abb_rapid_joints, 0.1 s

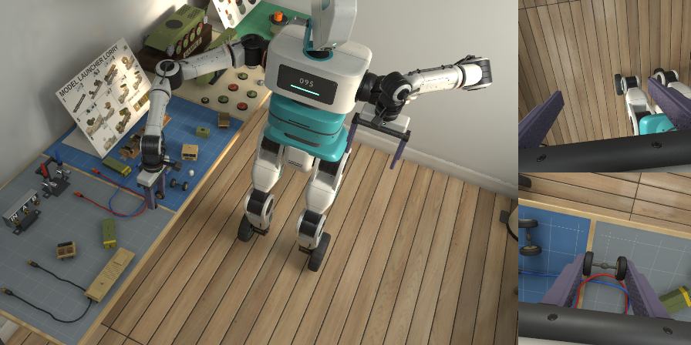R joints 80 45 -90 68 -94 81 -68, 562 -343 861, 1 0 -100, 100 4 1, 58. L joints -12 130 40 112 135 -94 42, 339 282 1183, 0 0 -100, 0 -100 0, 128. Torso joints 381. Base. Camera 1437 311 2191, -64 -22 -74, -41 91 9
T_ROB_R: MoveAbsJ [80.3,44.6,-89.8,68.4,-94.4,81.0,-68.0], vmax, fine, tool0;
T_ROB_R: g_MoveTo 57.9;
T_ROB_L: MoveAbsJ [-11.9,129.9,40.1,111.7,134.9,-94.1,42.1], vmax, fine, tool0;
T_ROB_L: g_MoveTo 128.0;
Set_torso [381.2];
Set_base [0.0,0.0,0.0];

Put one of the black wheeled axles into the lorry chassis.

T_ROB_R: MoveAbsJ [79.6,52.9,-89.2,74.9,-94.0,81.1,-56.1], vmax, fine, tool0;
T_ROB_R: g_MoveTo 48.4;
T_ROB_L: MoveAbsJ [-11.8,129.9,40.2,111.7,134.9,-94.1,42.1], vmax, fine, tool0;
Set_base [0.1,0.0,0.0];
